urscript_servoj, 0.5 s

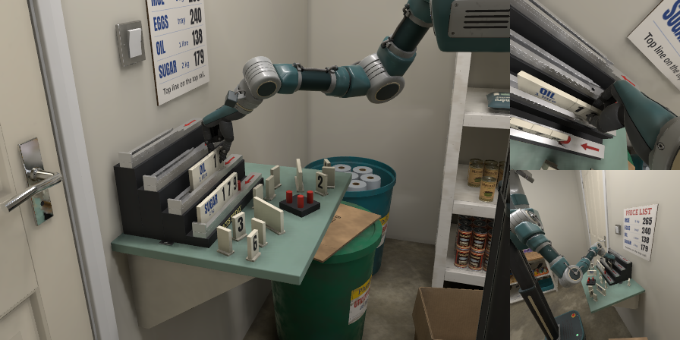R joints 26 26 -44 100 4 -76 55, 563 -100 920, 6 -1 -100, 98 -18 6, 0, tips 15 35 124, 17 54 126, 6 45 63, -10 43 56, -22 42 51. Torso joints 844. Base. Camera 128 951 1331, 29 -88 -37, -95 -30 -4
servoj([0.4456, 0.4615, -0.7617, 1.7398, 0.0615, -1.3223, 0.9658])
rq_move(255)
set_thumb([0.015, 0.035, 0.124])
set_index([0.017, 0.054, 0.126])
set_middle([0.006, 0.045, 0.063])
set_ring([-0.010, 0.043, 0.056])
set_little([-0.022, 0.042, 0.051])
set_torso([0.844])
set_base([0.000, 0.000, 0.0000])

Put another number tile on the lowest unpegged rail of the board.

servoj([0.4464, 0.4576, -0.7637, 1.7337, 0.0608, -1.3191, 0.9661])
rq_move(247)
set_thumb([0.015, 0.032, 0.124])
set_index([0.017, 0.057, 0.126])
set_ring([-0.011, 0.042, 0.056])
set_little([-0.021, 0.041, 0.052])
set_base([0.000, 0.000, -0.0004])
